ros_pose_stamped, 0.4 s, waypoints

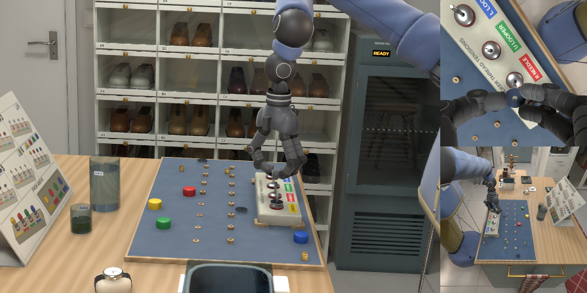R 528 -107 102, -1 -1 -100, -80 61 0, 15, tips 0 -20 158, 15 17 160, -15 18 160. Camera 563 1376 610, 6 -96 -29, -100 -8 4
pose: {position: {x: 0.5278, y: -0.1075, z: 0.1018}, orientation: {x: 0.444, y: -0.896, z: 0.001, w: 0.004}}
gripper: {position: 0.0151}
thumb: {thumb_x: 0.0000, thumb_y: -0.0201, thumb_z: 0.1582}
index: {index_x: 0.0152, index_y: 0.0173, index_z: 0.1597}
middle: {middle_x: -0.0152, middle_y: 0.0176, middle_z: 0.1600}

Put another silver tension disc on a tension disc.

pose: {position: {x: 0.5222, y: -0.1136, z: 0.0885}, orientation: {x: 0.444, y: -0.896, z: 0.001, w: 0.004}}
gripper: {position: 0.0002}
thumb: {thumb_x: 0.0000, thumb_y: -0.0186, thumb_z: 0.1575}
index: {index_x: 0.0152, index_y: 0.0166, index_z: 0.1588}
middle: {middle_x: -0.0152, middle_y: 0.0149, middle_z: 0.1588}
